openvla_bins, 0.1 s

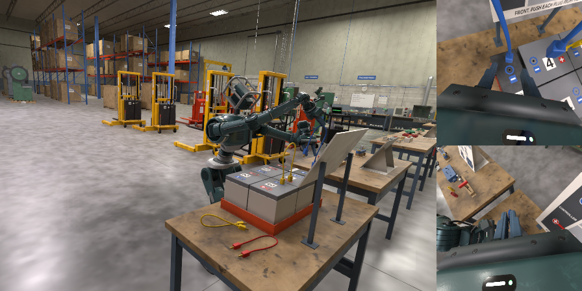R 615 -129 1421, 68 65 35, 26 23 -94, 6. L 577 54 1507, 8 90 -44, -98 -1 -21, 50. Base. Camera 665, 7 -97 -22

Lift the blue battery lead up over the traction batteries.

128 128 128 128 128 128 1 128 128 128 128 128 128 116 128 128 128
